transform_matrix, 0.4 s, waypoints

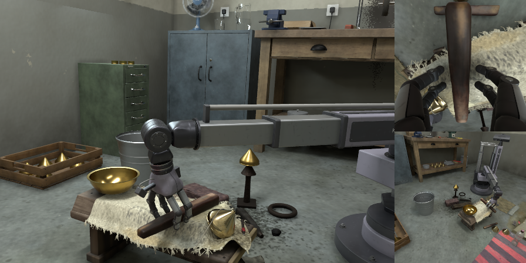R 863 -27 236, -20 -11 -97, 50 -87 0, 59, tips 18 -38 147, 18 37 146, -18 37 146, -18 -37 146. Camera 1055 792 662, -29 -93 -21, -96 29 3
matrix: 0.844 0.499 -0.197 0.863 0.487 -0.867 -0.109 -0.027 -0.225 -0.004 -0.974 0.236; gripper: 0.059; thumb: 0.018 -0.038 0.147; index: 0.018 0.037 0.146; middle: -0.018 0.037 0.146; ring: -0.018 -0.037 0.146

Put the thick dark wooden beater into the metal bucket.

matrix: 0.844 0.499 -0.197 0.863 0.487 -0.867 -0.108 -0.027 -0.225 -0.005 -0.974 0.237; gripper: 0.038; thumb: 0.018 -0.026 0.147; index: 0.018 0.025 0.146; middle: -0.018 0.025 0.146; ring: -0.018 -0.025 0.146
